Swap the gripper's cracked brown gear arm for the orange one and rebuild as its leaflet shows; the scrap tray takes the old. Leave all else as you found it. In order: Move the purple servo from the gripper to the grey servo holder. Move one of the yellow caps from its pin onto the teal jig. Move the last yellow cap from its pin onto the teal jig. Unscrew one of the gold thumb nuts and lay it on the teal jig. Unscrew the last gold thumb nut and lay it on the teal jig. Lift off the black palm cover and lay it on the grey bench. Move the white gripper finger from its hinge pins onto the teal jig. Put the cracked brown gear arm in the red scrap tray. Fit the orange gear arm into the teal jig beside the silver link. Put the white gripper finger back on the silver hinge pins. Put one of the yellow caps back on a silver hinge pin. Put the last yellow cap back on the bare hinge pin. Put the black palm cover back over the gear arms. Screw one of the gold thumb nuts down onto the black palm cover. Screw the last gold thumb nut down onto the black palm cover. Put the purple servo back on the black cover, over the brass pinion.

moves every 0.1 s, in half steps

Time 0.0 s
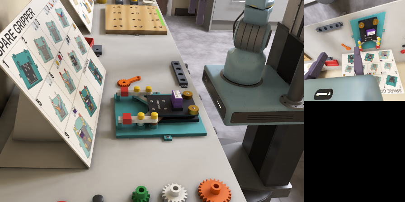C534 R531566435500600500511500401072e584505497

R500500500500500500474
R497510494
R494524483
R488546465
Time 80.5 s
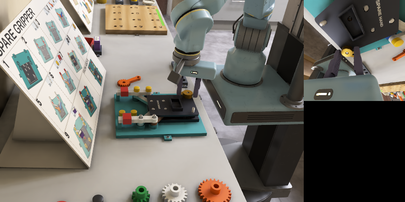C534 R526613427499600500404500526032e576516473

R505500511500586500500
R505500507500566500485
R506500501500538500500
R506500497
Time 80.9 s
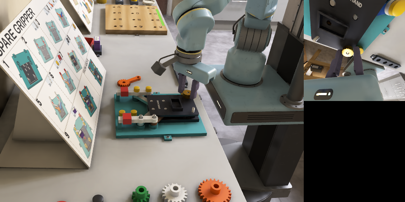C534 R527613429500600500428500569026e580516471

R500500500
R498500500500494500500
R496500498500472500500
R496500496500446500500
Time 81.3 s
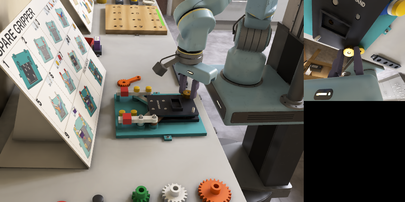C534 R527613428500600500423500564025e580516471

R495500493500420500500
R495500491500402500500
R497502490500394500500
R499502490500392500500
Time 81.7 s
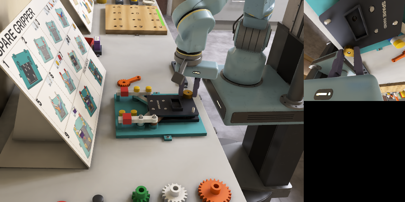C534 R527613426500600500400500501025e575516473

R501502490500394500500
R503502492500392500500
R505502493500392500500
R507502493500392500490
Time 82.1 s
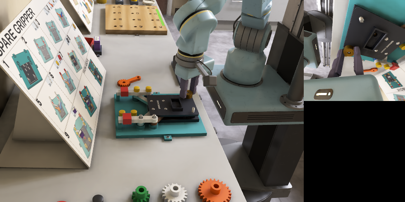C534 R527613424500600500422500437025e571516476

R507502495500390500500
R508502497498390500500
R508502501498390500500
R508502503500392500500
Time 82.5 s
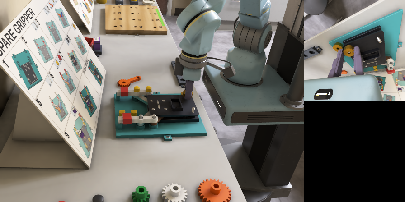C534 R530613423500600500501500400025e567515479

R509502505500390500500
R507502505498392500500
R507502507498392500500
R505502509498392500500
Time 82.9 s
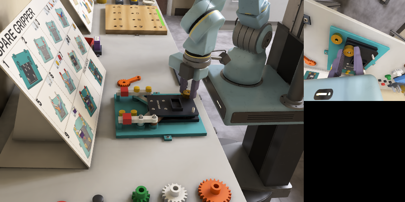C534 R532613424500600500573500431025e563515483

R503502510498390500500
R501502512500390500500
R497502512500392500500
R495502511498392500500
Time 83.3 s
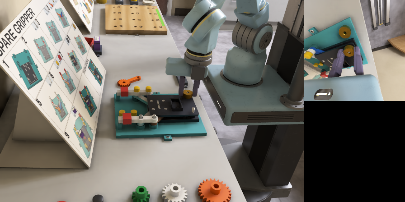C534 R533613426500600500600500495025e560515487

R493502511500392500500
R493502509500392500500
R491502507500392500500
R489502507500390500500
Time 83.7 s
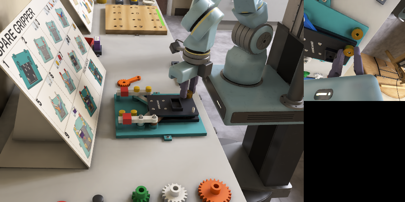C534 R532613429500600500572500569025e555515492

R489502505500392500500
R488500503500394500500
R490500501500412500500
R492500499500434500500
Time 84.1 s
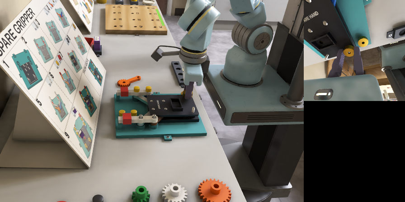C534 R530613429499600500497500600025e549517495

R494500499500462500500
R498500500500486500500
hold
hold
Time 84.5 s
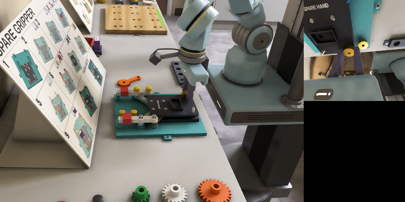C534 R529613429499600500479500598025e547518496

R498500500500502500510
R498500500500502500507
hold
hold
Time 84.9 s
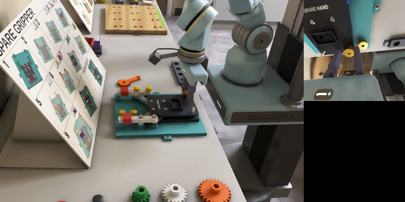C534 R529613429499600500480500598033e547518496

R502500500500504500500
R504502504500524500500
R507502507500548500500
R509500505500574500500
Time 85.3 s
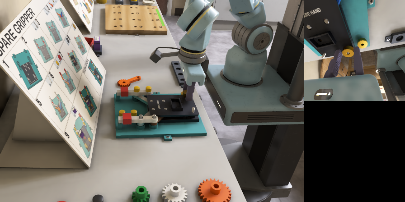C534 R529613430499600500498500600032e549517496

R512498499500594500500
R513500494500604500500
R513500492500604500500
R511500491500604500500
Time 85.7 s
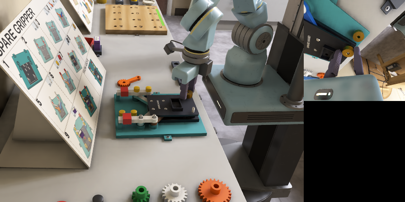C534 R532613429500600500566500575032e555515492

R509500489500606500500
R507500487500604500500
R502500486500604500500
R500500486500604500500
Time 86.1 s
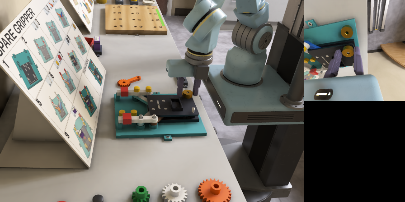C534 R533613427500600500600500506032e560514488

R498500486500602500500
R496500486502604500500
R492500487502604500500
R489500489500604500500
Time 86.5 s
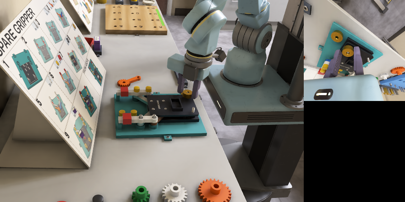C534 R533613424500600500581500441032e564515483

R489500493500600500500
R491500495500584500500
R492500497500564500485
R494500501500538500500
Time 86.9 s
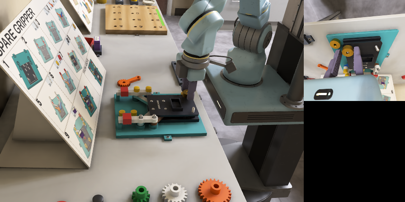C534 R530613423500600500521500402031e566515480

R496500504
R500500502
R500500502500494500500
R504500502500474500500
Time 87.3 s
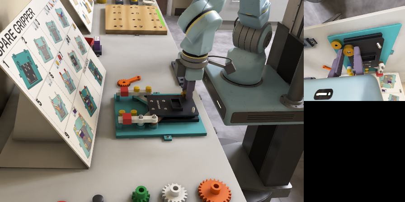C534 R530613423500600500516500401025e566515480

R506500503500450500500
R509500505500424500500
R509500507500404500500
R507500509500396500500
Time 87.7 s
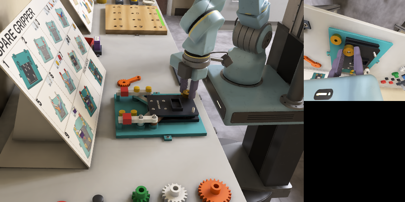C534 R531613424500600500564500423025e564515482

R505500511500394500500
R503502512500394500500
R502502514500394500500
R498502514500396500500
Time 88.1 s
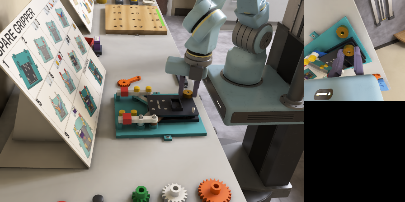C534 R533613425500600500598500481025e561515487

R495500513500396500500
R493500513500394500500
R491500511500394500500
R489500509500394500500
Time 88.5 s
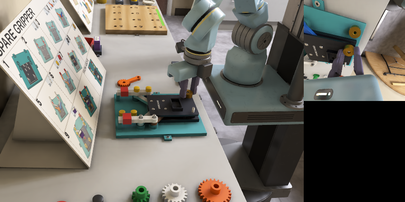C534 R532613428500600500577500564025e556515491

R487500508500396500500
R485500506500396500500
R484500504500398500500
R486500502500412500500
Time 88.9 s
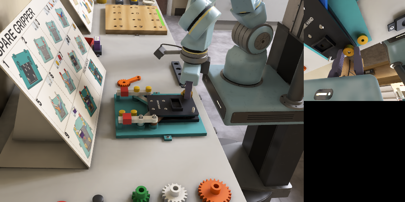C534 R530613429500600500511500599025e550517495

R488500499500434500500
R492496499500464500500
R494492499500488502500
R496492500
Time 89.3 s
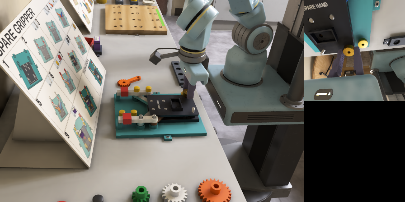C534 R529612429500600501480499598025e547518496

hold
hold
R496484500
R496472500498508500500
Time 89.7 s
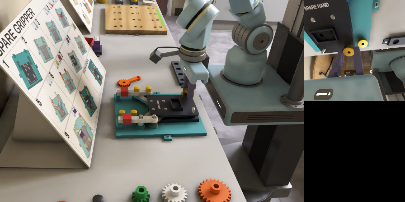C534 R529611429500600501480499598025e548518497

R493470505498534500500
R491478509500564500500
R487488512502584500500
R485494512500596500500
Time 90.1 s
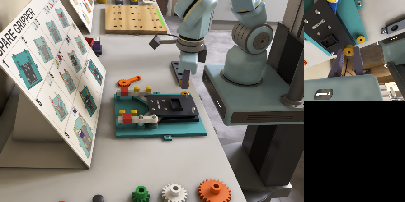C534 R527606431500600500522500598025e553515498

R483498510500600502500
R483500510500602502500
R483502508500602500500
R483504506500598500500
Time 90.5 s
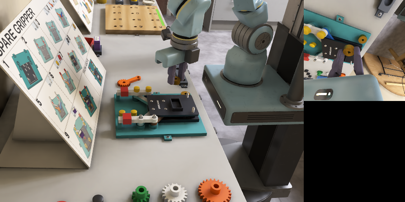C534 R523606433500600500583500555025e556514496

R484512504500580500500
R486526502500560500500
R492546501500532500500
R498560500
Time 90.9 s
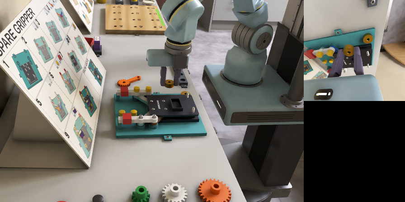C534 R521612434500600500599500513025e555515492

R500552502
R500532500500500500500
R500514500
R500504500
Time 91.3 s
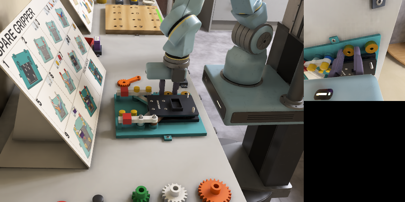C534 R521619434500600500599500512025e552518490

hold
hold
R500502500500500500510
R500502500500500500507
hold
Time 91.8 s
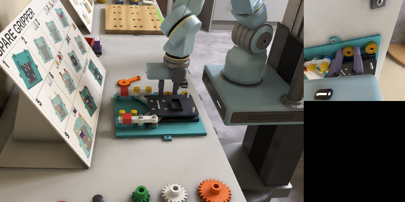C534 R521620434500600500599500512028e552518490

hold
R502492500
R504480500
R504462500
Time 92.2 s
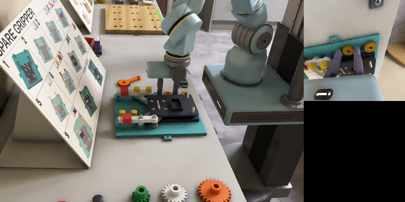C534 R521618434500600500599500512032e553517490

R502442500
R501442492500516500500
R505458475500542500500
R507480459500566498521
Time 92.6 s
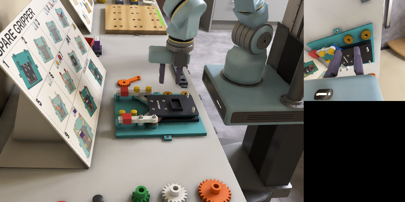C534 R522607432500600500600500498032e558514492

R508494447500584498500
R505504441502594500500
R503508439502598500500
R500506444500600500500
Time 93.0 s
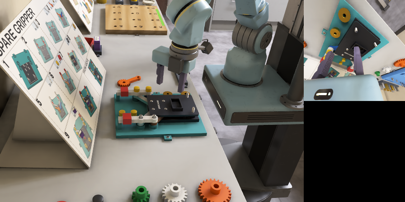C534 R523607420500600500577500436053e559517482

R498506446500602500500
R497506452500592500500
R496506466500570500500
R496504480500544500500
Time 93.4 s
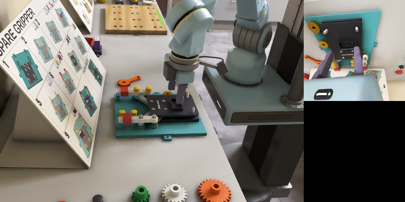C534 R522608410500600500521500402053e560521473

R499500490500520500500
R500500498
hold
hold
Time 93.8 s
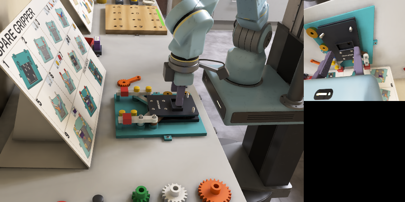C534 R522608409500600500512500401053e560522471

R502512500
R502522502500500502500
R502528500
R500524502500500500485
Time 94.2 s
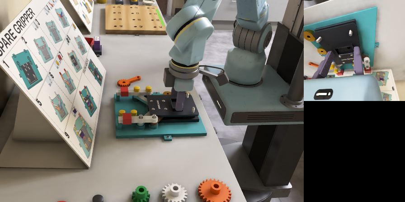C534 R522613409499600500512500401053e560523470

R500516502
R500506502
hold
hold
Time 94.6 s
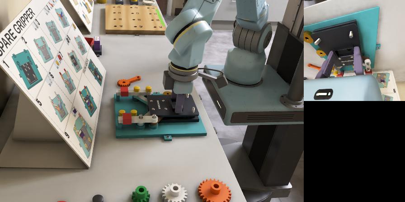C534 R522614409500600500512500401046e559523470

hold
R500492500
R500480500
R500466500
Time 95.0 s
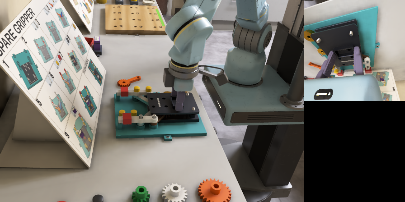C534 R522611409500600500512500401046e560523471

R500460500
R500472500
hold
hold
hold
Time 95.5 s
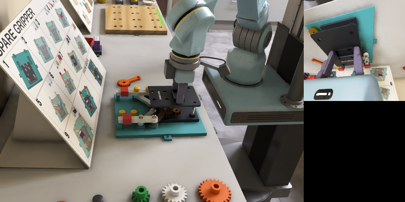C534 R522607409500600500512500401046e561521472

R502498484
R504496461
R508494431
R512492410
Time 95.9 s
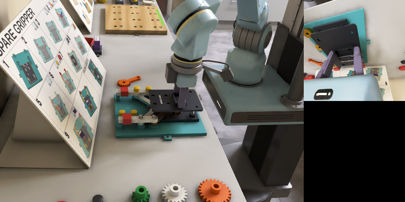C534 R523606401500600500512500401046e561525467

R514492398
R514490394
R513492400
R512498410
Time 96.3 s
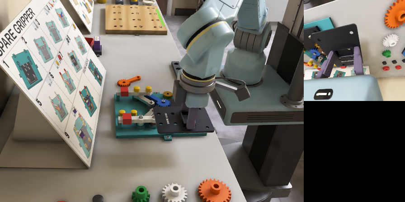C534 R525604379500600500512500401046e560538451

R509516435
R504538461
R500562484
R500576496
